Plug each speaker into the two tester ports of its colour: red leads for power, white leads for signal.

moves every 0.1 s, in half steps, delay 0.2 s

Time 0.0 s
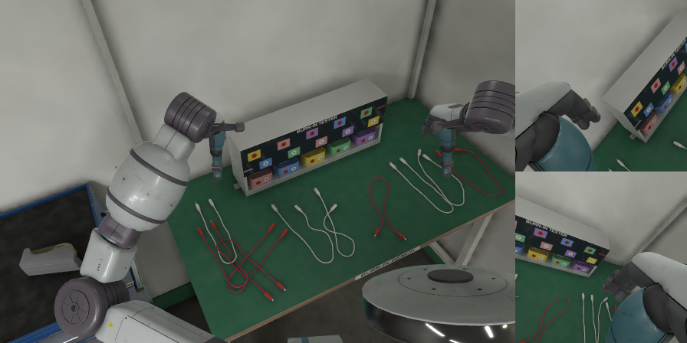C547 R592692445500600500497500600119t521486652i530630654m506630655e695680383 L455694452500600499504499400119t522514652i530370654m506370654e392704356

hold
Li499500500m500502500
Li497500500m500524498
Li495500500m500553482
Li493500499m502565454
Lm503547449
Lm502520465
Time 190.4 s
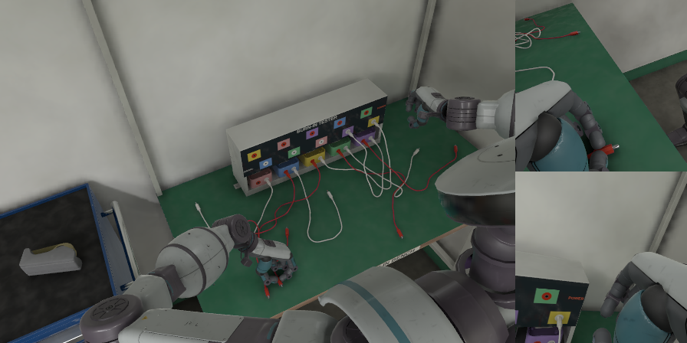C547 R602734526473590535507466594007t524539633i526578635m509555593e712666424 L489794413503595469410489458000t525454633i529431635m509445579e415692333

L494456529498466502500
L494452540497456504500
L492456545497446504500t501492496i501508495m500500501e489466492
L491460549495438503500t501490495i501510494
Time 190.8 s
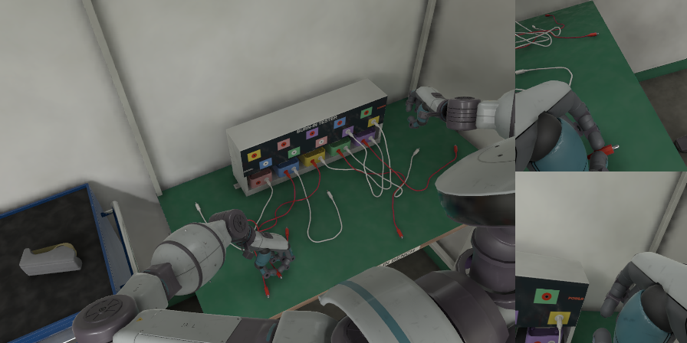C547 R602733526473590535507466594007t524539633i526578635m509555593e712666424 L488788416506595469416488448000t525454633i528431635m509444578e413688332

L491464551495436503500t502488494i502511493
L493470551495436503500t502487493i503513492
L493470551496436501500t502485492i503514491
L493470551496434501500i502515491
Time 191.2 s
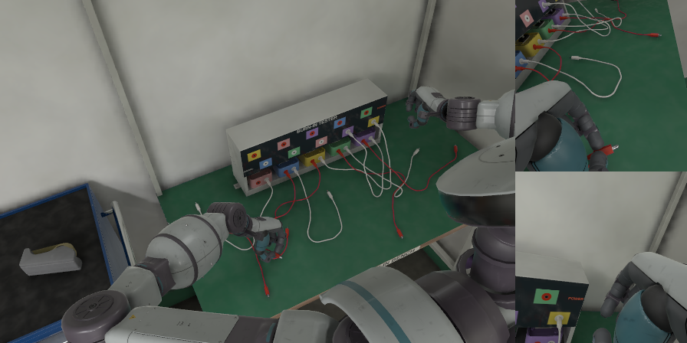C547 R602734526473590535507466594007t524539633i526578635m509555593e712666424 L487778427517594471448483416000t524454633i527431635m509444579e411682331

L493470550496434501500t502484492i501516490
L493470550496436501500e504498517
L493472550494436501500e507502523
L493474551494436499500e510508528
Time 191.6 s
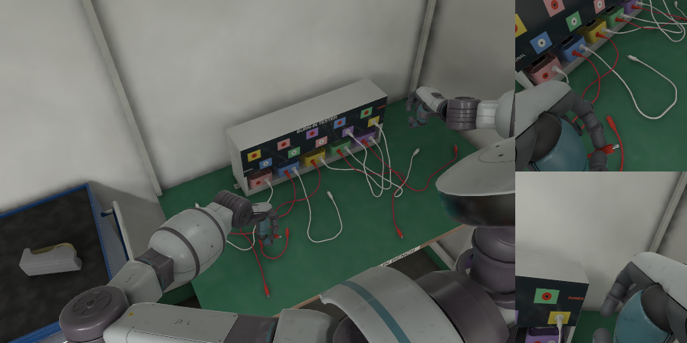C547 R602733526473590535507466594007t524539633i526578635m509555593e712666424 L486772438528593477492479403000t525454633i530431635m509444579e411680332

L495478550494434499500e514514532
L495480550494434499500e515516538
L495482550494436499500e518518543
L497486550496436497500e522518547
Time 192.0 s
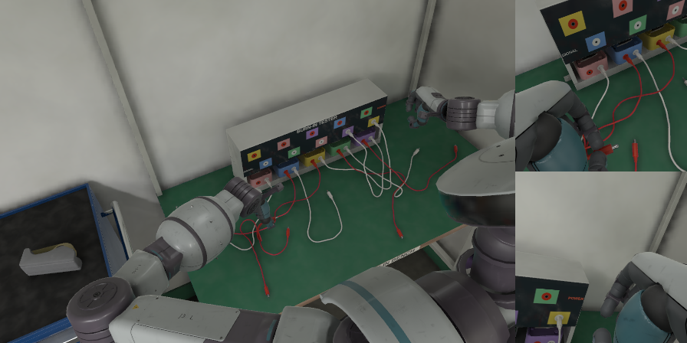C547 R602734526473590535507466594007t524539633i526578635m509555593e712666424 L484766450537592488537474411000t524454633i527431636m509444579e413682338

L497488550496434497500e525518552
L497490548494434497500e528518557
L499490548495436495500e532520559
L499490550497436495500e536518560
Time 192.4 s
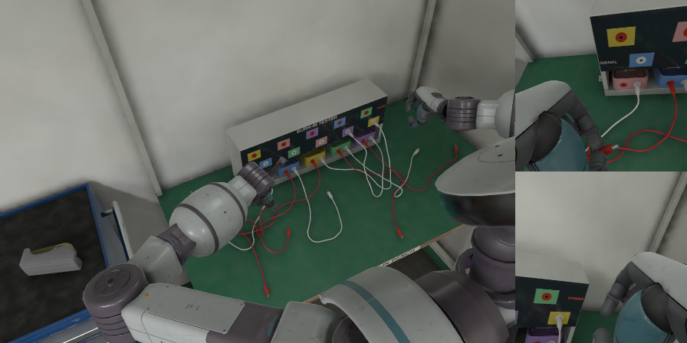C547 R602733526473590535507466594007t524539633i526578635m509555593e712666424 L483762461541591504572470438000t524454633i527431636m509444579e417685347

L499492548497436495500e540518560
L499492548497436495500e542518562
L502500547499440496500e544520559
L502514543499444496500e545524553
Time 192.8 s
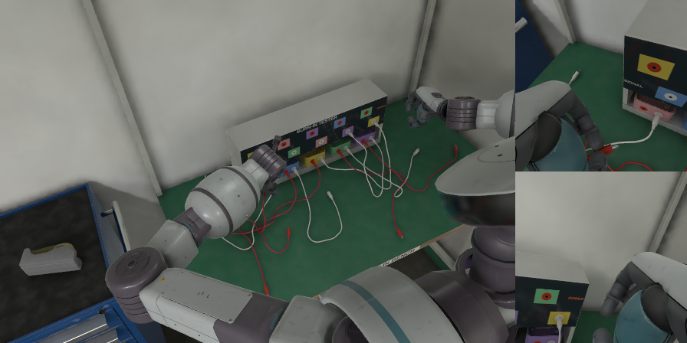C547 R602733526473590535507466594007t524539633i526578635m509555593e712666424 L483760472539589521591465478000t524454633i527431636m509444579e424689359

L501528538501452496500e544528545
L500548532501460496500e541534536
L500564526500468498500e540538530
L499570524500474498500e539538524
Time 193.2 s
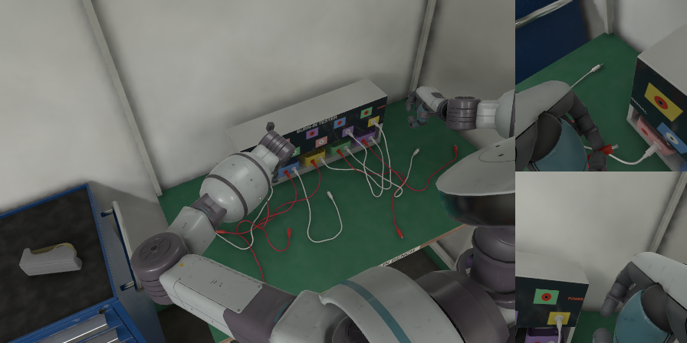C547 R602733526473590535507466594007t524539633i526578635m509555593e712666424 L482762482531588535591461515000t524454633i527431636m509444579e433693369

L499574518500480500500e534536517
L500564514502486500500e529532512
L501548508502490500500e523524509
L499530506500492500500
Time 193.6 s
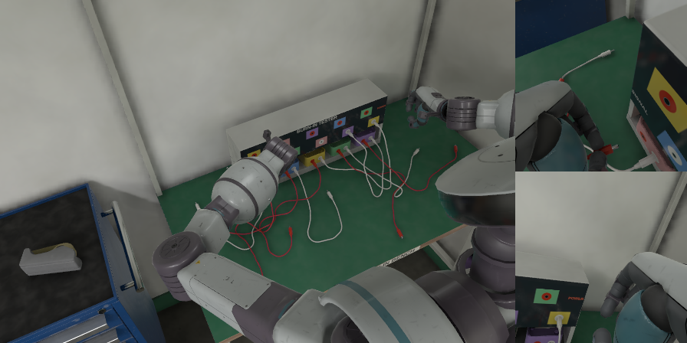C547 R602734526473590535507466594007t524539633i526578635m509555593e712666424 L482776487525588541585460533000t524454633i527431636m509444579e441701375

L500520502500494500500t503486493i503515491
L502510500t503490495i502511493m500500499
Lt502493497i501508495
hold
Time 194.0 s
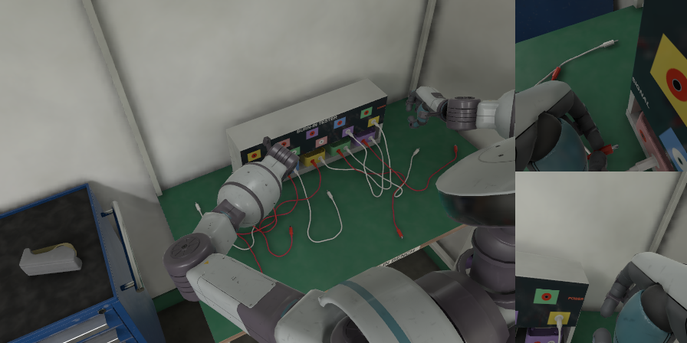C547 R602733526473590535507466594007t524539633i526578635m509555593e712666424 L482784489523588543583460538000t524454633i528431636m509444579e445705376

hold
L495502509
L489502521498498500500
L486500530
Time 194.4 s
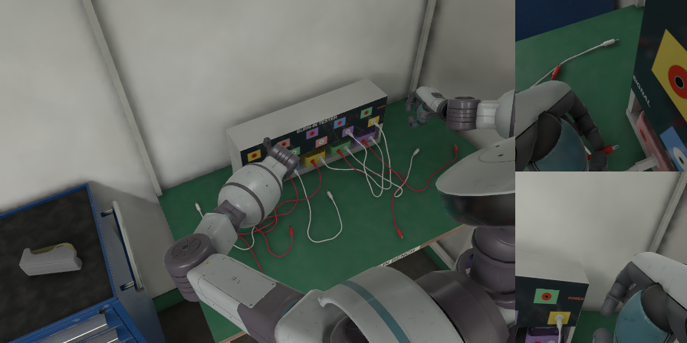C547 R602733526473590535507466594007t524539633i526578635m509555593e712666424 L482784489523587543583460538000t525454633i527431636m509444578e445705376

L483502532498498500500
L488502529
L491500519
L494498513
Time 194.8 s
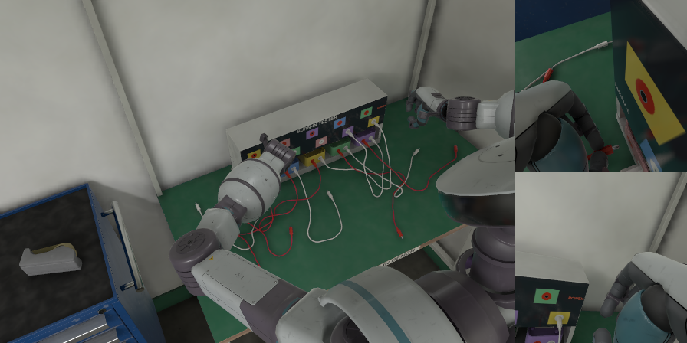C547 R602733526473590535507466594007t524539633i526578635m509555593e712666424 L479784494523588542583460540000t525454633i527431636m509444578e448705380

L495500509
L497500506
L497500506t502491496i502510494m500500501
Lt502490495i502511493
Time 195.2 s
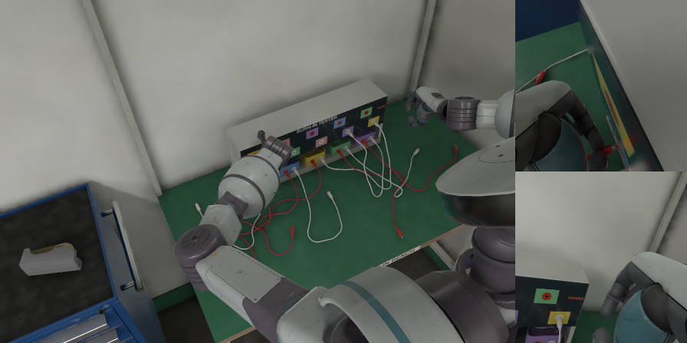C547 R602733526473590535507466594007t524539633i526578635m509555593e712666424 L477785498523588542582460540000t524454633i527431636m509444578e450704382

Lt503488494i503513492
Lt503486493i503514491
Lt503485493i503516490
Lt503484492i501517489
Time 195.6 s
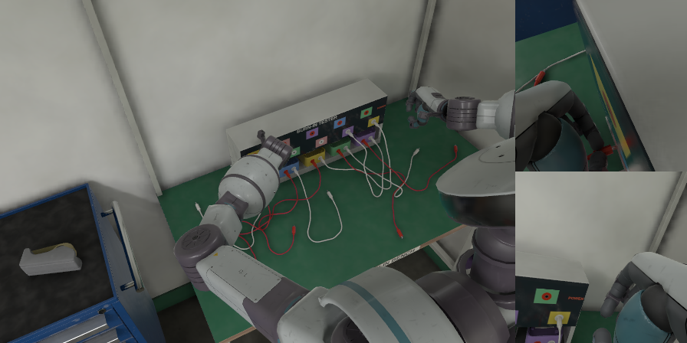C547 R602733526473590535507466594007t524539633i526578635m509555593e712666424 L477784498523588542582460540000t524454633i528431636m509444579e451704382

hold
L499500504
Le497492504
hold
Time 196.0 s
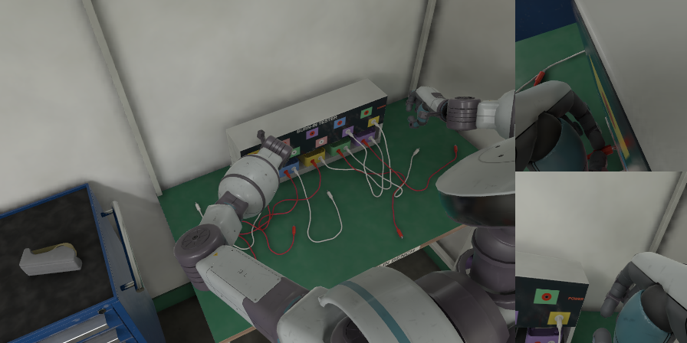C547 R602733526473590535507466594007t524539633i526578635m509555593e712666424 L477784498523588542582460540000t524454633i529431636m509444579e451704382

hold
L497500506
hold
hold
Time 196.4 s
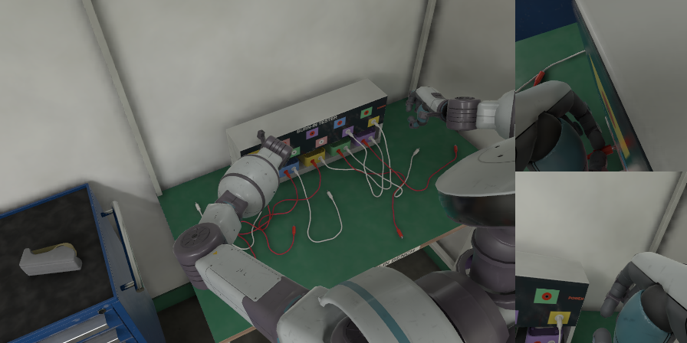C547 R602733526473590535507466594007t524539633i526578635m509555593e712666424 L477785498522588542582460540000t524454633i529431636m509444579e450704382

hold
L497498508
L495498509
L494498511
L494498513
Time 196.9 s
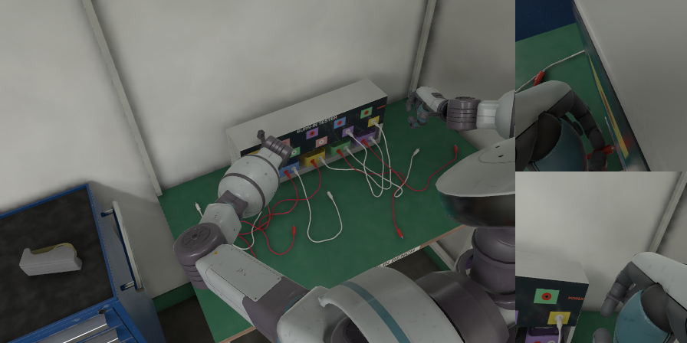C547 R602733526473590535507466594007t524539633i526578635m509555593e712666424 L477785498523588542582460540000t524454633i529431636m509444579e450704382

L492498515
L492498517
L492498517t505485492
hold
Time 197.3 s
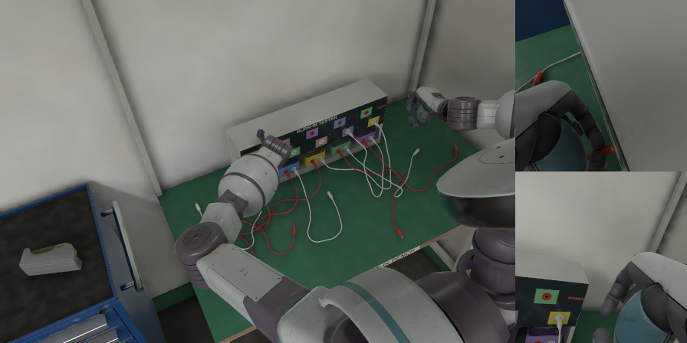C547 R602733526473590535507466594007t524539633i526578635m509555593e712666424 L477784499522588542582460540000t523453633i529431636m509444579e451703383

Lt503484491i502516490
hold
hold
L500504502
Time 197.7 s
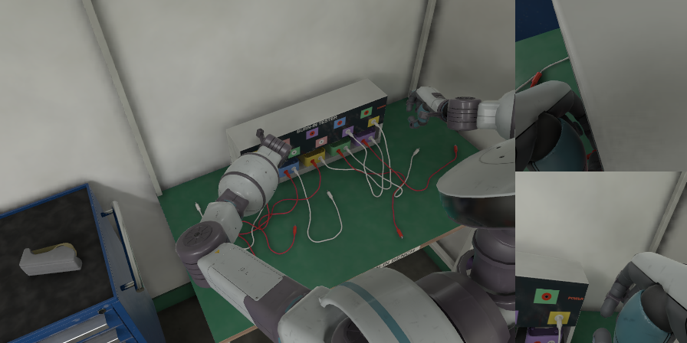C547 R602733526473590535507466594007t524539633i526578635m509555593e712666424 L477784500522588542582460540000t523453633i528431636m509444579e451703383

hold
hold
hold
L500500500
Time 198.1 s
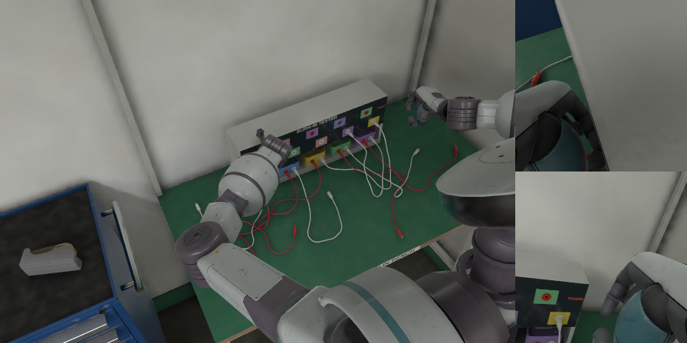C547 R602733526473590535507466594007t524539633i526578635m509555593e712666424 L477785500522588542582460540000t523453633i528431636m509444579e451704383

hold
hold
L500500502
hold
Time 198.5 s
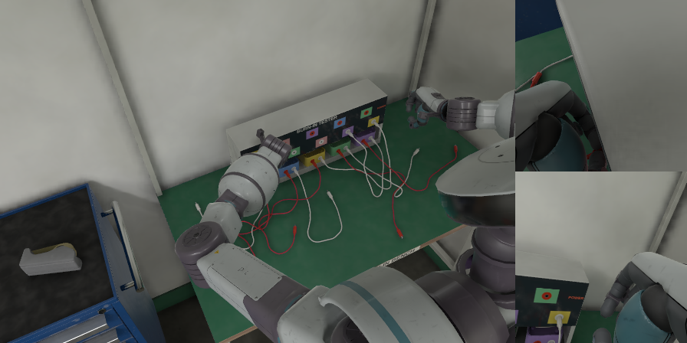C547 R602734526473590535507466594007t524539633i526578635m509555593e712666424 L477785499522588542582460540000t524453633i528431636m509444579e451704383

L500500500
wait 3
L500500502t501490495i501510494
L495498507t500498499i500502499
L495498509t500501500i501500500
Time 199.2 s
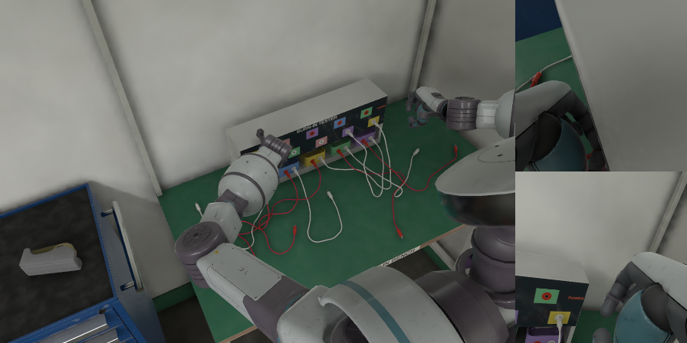C547 R602734526473590535507466594007t524539633i526578635m509555593e712666424 L477785499522588542582460540000t524453633i528431636m509444579e451704383

L495498509i501499500
Lt501501500
Lt501501500i500499500
Lt501505500i500496500
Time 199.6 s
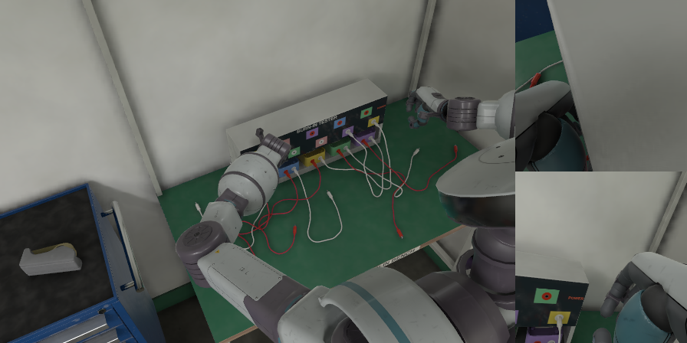C547 R602733526473590535507466594007t524539633i526578635m509555593e712666424 L476784500523588542582460540000t522455633i528430636m509444579e451703384

Lt501509501i498491500m500501506
Lt501507500m500500507
Lt500502500i498497499m500500507
Lm500500507
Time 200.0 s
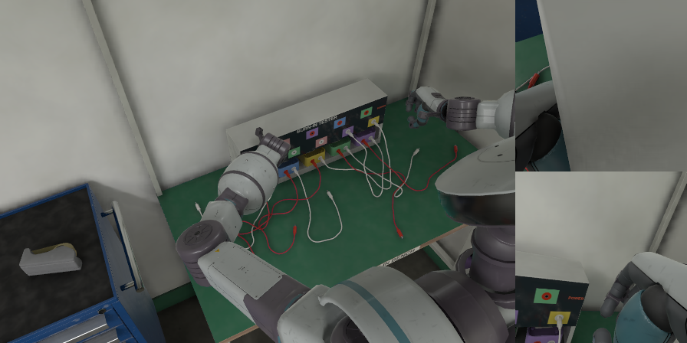C547 R602734526473590535507466594007t524539633i526578635m509555593e712666424 L476784501523588542582460540004t524460633i528425636m509444580e452703384

L500500498i500501500m500501506
L503500496m500501505
L503500494
L501498494
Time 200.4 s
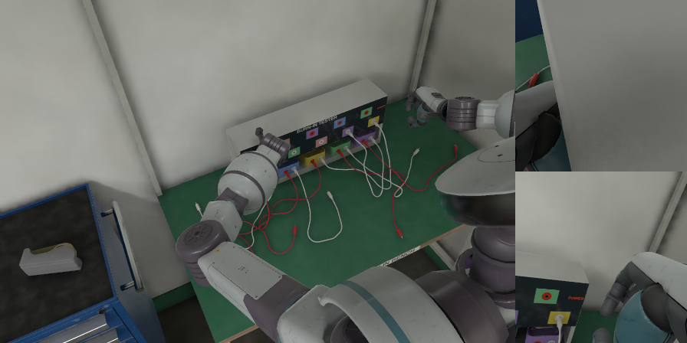C547 R602734526473590535507466594007t524539633i526578635m509555593e712666424 L476784501523588542582460540008t524462633i526422635m509445590e452703384

L499494494
L499488492
L502478486
L505468480
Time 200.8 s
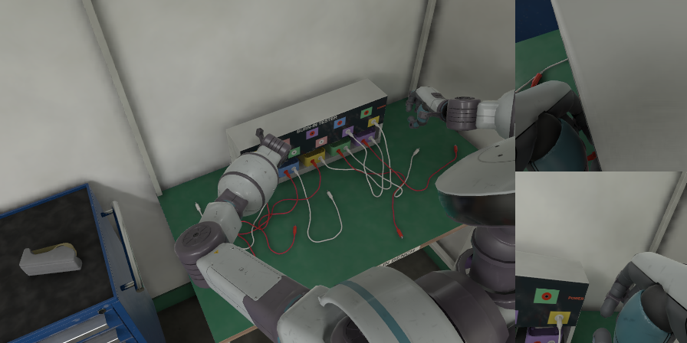C547 R602734526473590535507466594007t524539633i526578635m509555593e712666424 L476784499522588542582460540007t524462633i526422635m509445593e451703383

L508454471500502500500
L513444462498504502500e466476481
L523438453497508504500e464470481
L532442444495514509500
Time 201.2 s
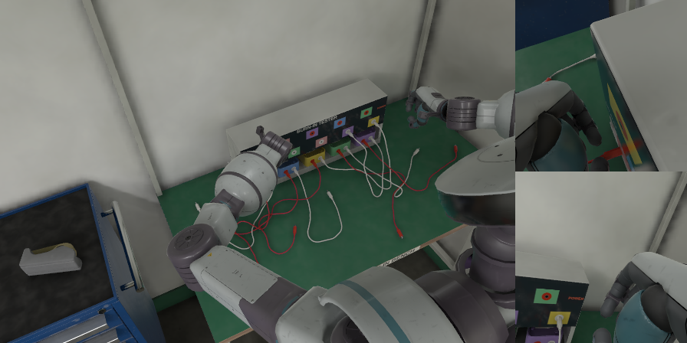C547 R602734526473590535507466594007t524539633i526578635m509555593e712666424 L477777495522588542583460539007t524462633i526422636m509445593e446702380

L542454433494524515500
L549472424493532519500e474482480
L554498415493538523500e478488481
L555522411494540527500e484496484
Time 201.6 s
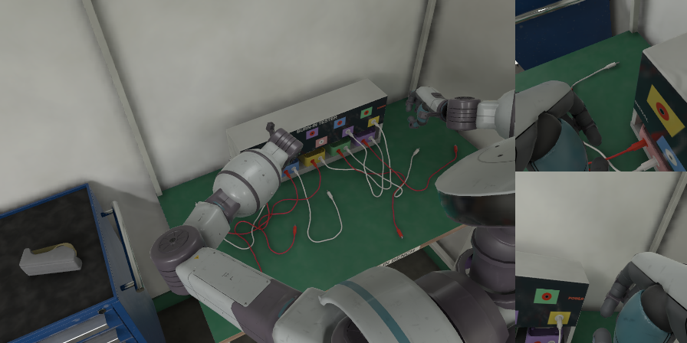C547 R602734526473590535507466594007t524539633i526578635m509555593e712666424 L483765483520590538589467532007t524462633i526422635m509445593e439696375

L555546413496538528500e492508487
L547558422497534524500e498516488
L541564437497526518500e503524490
L531566450500520512500e507526491
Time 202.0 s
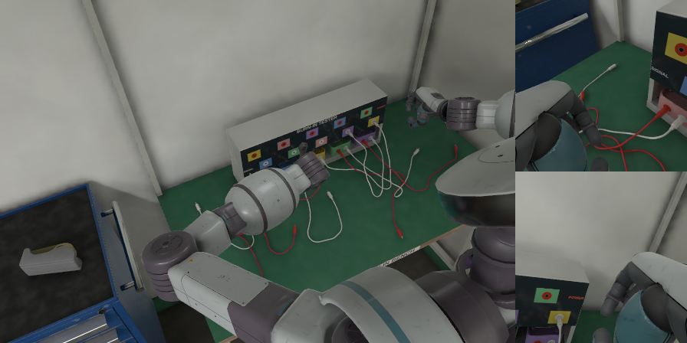C547 R602734526473590534507466594007t524539633i526578635m509555593e712667424 L493767467514594531598483510007t524462633i526422635m509445593e436696372

L523562465501512508500e509528493
L513548478499506504500e509522495
L508536487498504502500e506516497
L505522493e505510497
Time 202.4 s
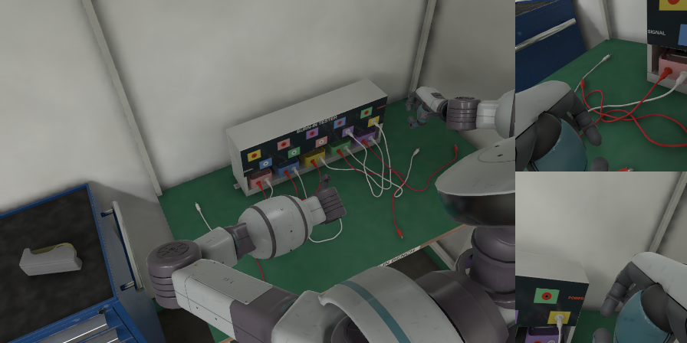C547 R602733526473590535507466594007t524539633i526578635m509555593e712666424 L500782454507595529600496491007t524462633i526422635m509445593e437701370

L503510496e502504498
hold
hold
L501506506
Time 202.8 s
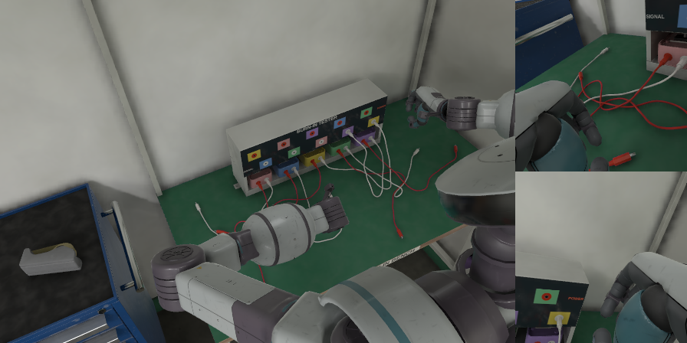C547 R602733526473590535507466594007t524539633i526578635m509555593e712666424 L502787452507596528599496489007t524462633i526422635m509445593e438703369

L504512515502500500500
L507522521502502500500
L509526523
L506526517
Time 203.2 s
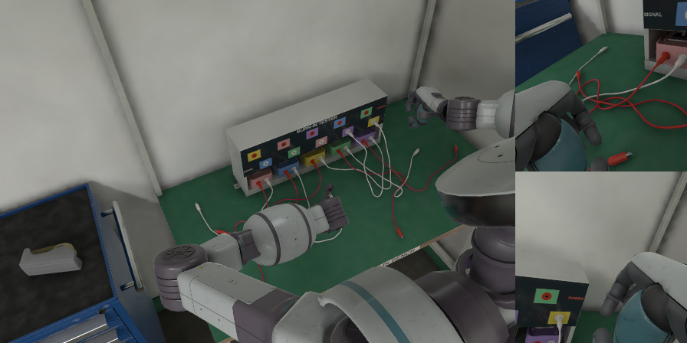C547 R602734526473590535507466594007t524539633i526578635m509555593e712666424 L502789453507596529599496489007t524462633i526422635m509445593e439704370

L503522508
L500516502e505502505
L500510500
L500504502
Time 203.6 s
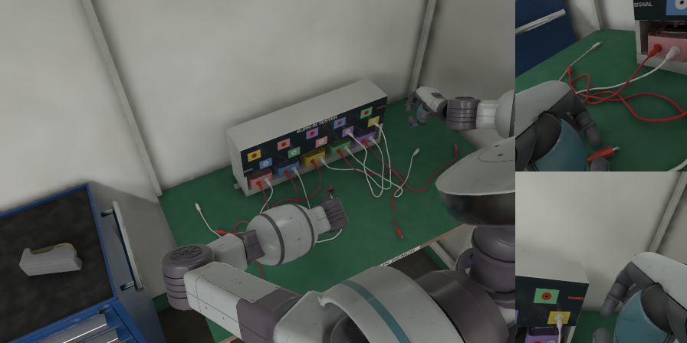C547 R602734526473590535507466594007t524539633i526578635m509555593e712666424 L503794457507596529599496489007t524462633i526422635m509445593e442707371

hold
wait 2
Lt500497500i500504500
Lt500496500i500505500
Lt500496500i500505500
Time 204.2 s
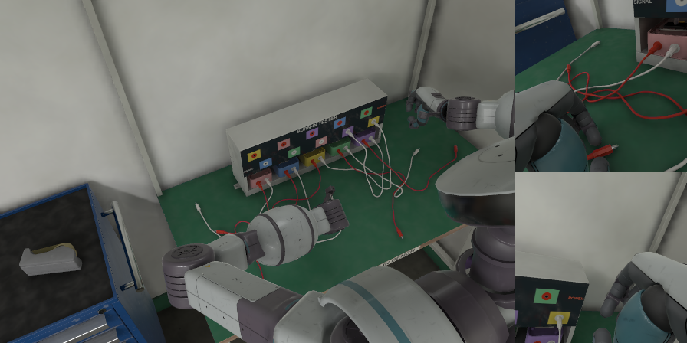C547 R602734526473590535507466594007t524539633i526578635m509555593e712666424 L503795457507595529599496489007t524462633i526422635m509445593e443707372

Lt500497500i500505500
Lt500497500i500505500
Lt500497500i500505500
Lt500501500i500501500
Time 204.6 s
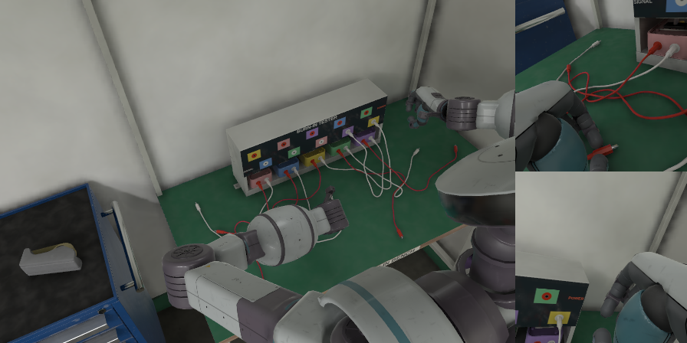C547 R602734526473590535507466594007t524539633i526578635m509555593e712666424 L503795457507595529599496489000t524457633i527428636m509445593e443707372

Lt501495497i501506496m500500498
L500500500t502488494i503512493m500501496
Lt502484491i503515490
Lt502485492m500500496
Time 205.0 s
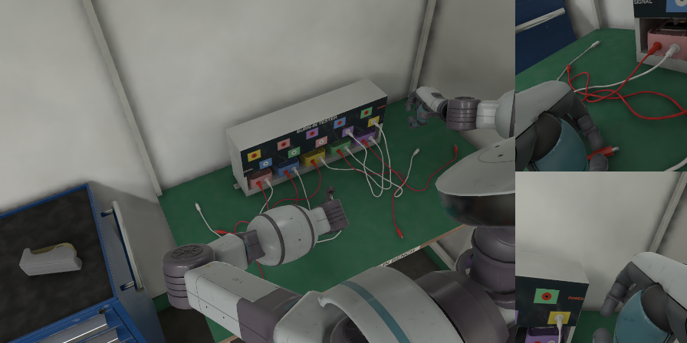C547 R602734526473590535507466594007t524539633i526578635m509555593e712666424 L503795457507595529599496489000t524457633i527431636m509445592e443707372

Lt502487494i501512493m500500496
Lt501491496i499508496m500500496
Lt501493497i497506497m500500496
Lm500500496
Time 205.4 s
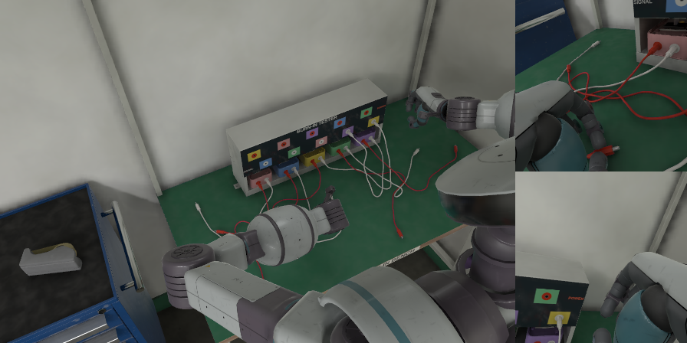C547 R602733526473590535507466594007t524539633i526578635m509555593e712666424 L503795457507595529599496489000t524455632i530432635m509446587e443707372

Lt502493497m500500496
hold
Lm500499497
hold
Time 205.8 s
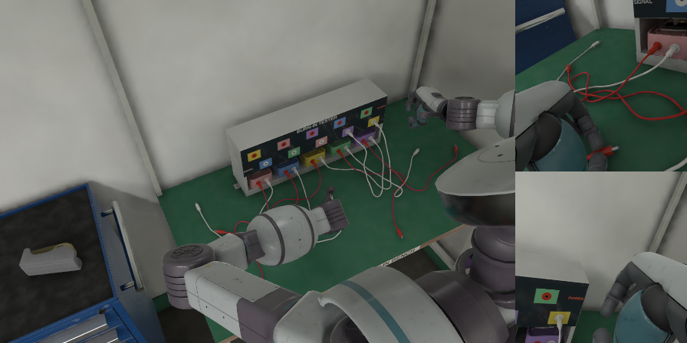C547 R602733526473590535507466594007t524539633i526578635m509555593e712666424 L503795457507595529599496489000t524455633i527432635m509446582e443707372

hold
L500498500
L500494500
L502484502
